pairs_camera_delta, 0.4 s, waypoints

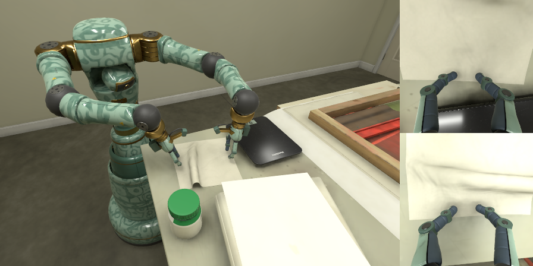R -64 77 657, 38 67 64, 27 58 -77, 24, tips 0 -17 97, 0 17 97. L 88 58 677, -18 80 57, -14 -60 79, 24, tips 0 17 96, 0 -17 97. Camera 1332, -2 -80 -60

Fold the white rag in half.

R: position x=+0 y=+15 z=+13 rotation rx=-0.2 ry=+1.4 rz=+1.1 grip=+1 thumb thumb_x=+0 thumb_y=+0 thumb_z=+0 index index_x=+0 index_y=+0 index_z=+0 | L: position x=-1 y=+15 z=+12 rotation rx=+0.0 ry=-0.4 rz=-0.6 grip=+1 thumb thumb_x=+0 thumb_y=+0 thumb_z=+0 index index_x=+0 index_y=+0 index_z=+0
